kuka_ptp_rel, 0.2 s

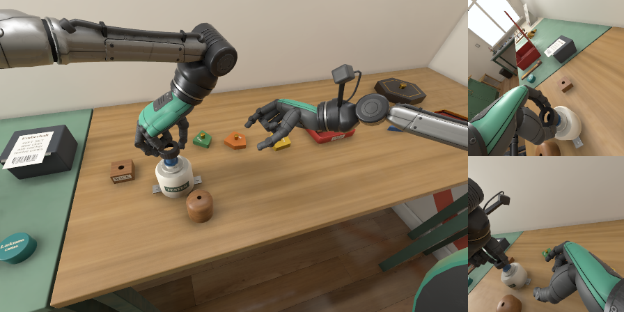R joints 17 84 -20 120 113 -26 29, 475 -192 971, -2 82 -57, 100 2 -1, 39, tips 15 9 125, 15 84 126, 6 44 74, -10 40 66, -22 39 59. L joints 114 -2 -111 71 99 -109 156, 498 0 957, 0 -2 -100, -1 -100 2, 37, tips 15 -21 124, 23 -71 125, 6 -73 125, -10 -43 55, -22 -42 50. Torso joints 234. Base. Head -17 39. Camera 140 -25 1285, 65 -23 -73, -29 -96 4

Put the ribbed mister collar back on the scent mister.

R: PTP_REL {A1 -0.08, A2 0.12, A3 0.04, A4 0.07, A5 0.10, A6 0.10, A7 -0.04}
R: GRIP(39.4)
L: PTP_REL {A1 -0.92, A2 0.05, A3 -0.37, A4 0.16, A5 -0.62, A6 0.67, A7 0.38}
L: GRIP(21.7)
